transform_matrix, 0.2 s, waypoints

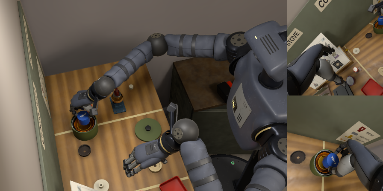R 694 -161 120, 0 0 -100, 96 -29 0, 28, tips 15 17 124, 15 74 125, 6 45 62, -10 43 56, -22 42 51. L 481 185 329, 0 0 -100, -100 0 0, 96, tips 15 12 123, 21 -106 124, 4 -106 125, -13 -107 122, -28 -104 102. Base. Camera 561 717 1425, -8 -58 -81, -99 12 1
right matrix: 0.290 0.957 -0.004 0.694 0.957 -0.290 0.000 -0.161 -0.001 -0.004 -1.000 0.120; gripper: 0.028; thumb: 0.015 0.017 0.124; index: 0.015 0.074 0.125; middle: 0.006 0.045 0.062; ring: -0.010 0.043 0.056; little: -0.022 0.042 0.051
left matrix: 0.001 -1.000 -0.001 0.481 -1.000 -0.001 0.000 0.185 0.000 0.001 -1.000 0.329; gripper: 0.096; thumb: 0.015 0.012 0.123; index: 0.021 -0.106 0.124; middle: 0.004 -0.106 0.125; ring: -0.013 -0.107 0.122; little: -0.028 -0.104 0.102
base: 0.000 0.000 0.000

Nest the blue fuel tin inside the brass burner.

right matrix: 0.289 0.957 0.001 0.695 0.957 -0.289 -0.002 -0.162 -0.001 0.002 -1.000 0.117; gripper: 0.013; thumb: 0.016 0.032 0.122; index: 0.016 0.060 0.123
left matrix: 0.001 -1.000 -0.001 0.480 -1.000 -0.001 0.000 0.185 0.000 0.001 -1.000 0.329
